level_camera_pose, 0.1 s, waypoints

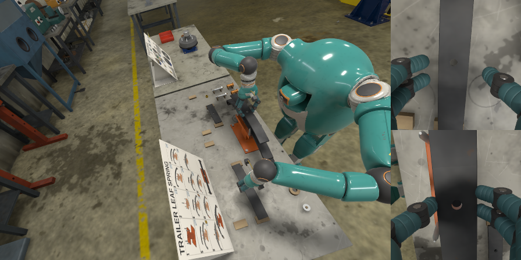R 152 660 625, 2 99 -16, -97 -3 -25, 38, tips 0 -27 145, 12 28 146, -12 28 146. L 113 788 303, -9 98 19, 95 3 30, 58, tips 0 38 146, 12 -37 146, -12 -37 147. Base. Camera 864, -13 77 63, 99 17 0
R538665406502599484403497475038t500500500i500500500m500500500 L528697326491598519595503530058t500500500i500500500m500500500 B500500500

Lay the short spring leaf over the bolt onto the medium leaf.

R540667405500599483403496475023t500533485i500473491m500473491 B501499500
